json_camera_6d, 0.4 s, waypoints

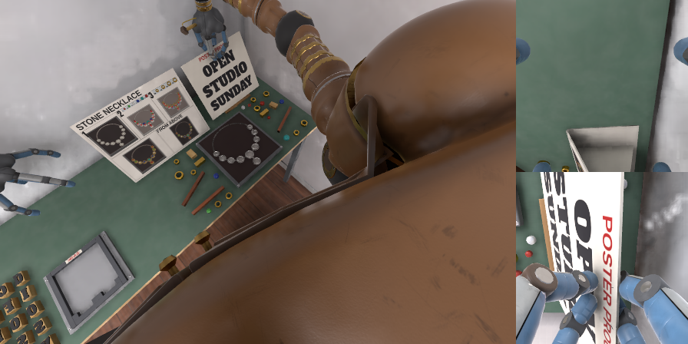R -197 -540 878, 1 40 92, 0 -92 40, 11, tips 0 -19 178, 11 0 179, 0 11 179, -18 -3 177. L -760 37 683, 14 26 96, -99 -4 16, 190, tips 0 105 179, 105 0 179, 0 -105 179, -105 0 179. Base. Camera 812, 0 -40 -92
{"right": {"position": [-0.197, -0.540, 0.878], "rotation": [-1.000, -0.001, 0.006, 0.004, -0.915, 0.403], "gripper": 0.011, "thumb": [0.000, -0.019, 0.178], "index": [0.011, 0.000, 0.179], "middle": [0.000, 0.011, 0.179], "ring": [-0.018, -0.003, 0.177]}, "left": {"position": [-0.760, 0.037, 0.683], "rotation": [-0.078, 0.965, -0.249, -0.986, -0.039, 0.159], "gripper": 0.190, "thumb": [0.000, 0.105, 0.179], "index": [0.105, 0.000, 0.179], "middle": [0.000, -0.105, 0.179], "ring": [-0.105, 0.000, 0.179]}, "base": [0.000, 0.000, 0.000]}

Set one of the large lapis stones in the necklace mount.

{"right": {"position": [-0.194, -0.538, 0.872], "rotation": [-1.000, -0.016, -0.004, 0.013, -0.922, 0.387], "gripper": 0.000, "thumb": [0.000, -0.008, 0.171], "index": [-0.011, 0.000, 0.165], "middle": [0.000, -0.011, 0.165], "ring": [-0.006, 0.003, 0.170]}, "left": {"position": [-0.760, 0.037, 0.683], "rotation": [-0.078, 0.965, -0.250, -0.987, -0.039, 0.159], "gripper": 0.190, "thumb": [0.000, 0.105, 0.179], "index": [0.105, 0.000, 0.179], "middle": [0.000, -0.105, 0.179], "ring": [-0.105, 0.000, 0.179]}, "base": [0.000, 0.000, 0.000]}
